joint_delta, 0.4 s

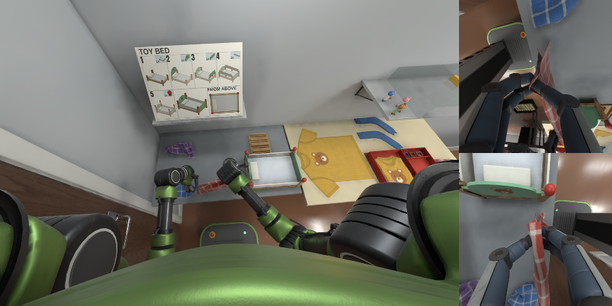R joints -39 -9 108 -27 -72 -153, 395 -53 176, -3 -22 -98, -99 -16 7, 0, tips 0 -4 144, 12 6 148, -12 11 144. L joints 0 -21 118 23 -67 166, 355 152 175, -17 -22 -96, 95 -29 -10, 0, tips 0 2 145, 12 -11 145, -12 -8 148. Torso joints 777. Base. Camera 96 -3 1004, 47 -3 -88, -6 -100 0

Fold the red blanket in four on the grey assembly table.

R500500500500499500500t500519489i500480490m500491496 L500500500500499499500t500479487i500511495m500521490 B500500500
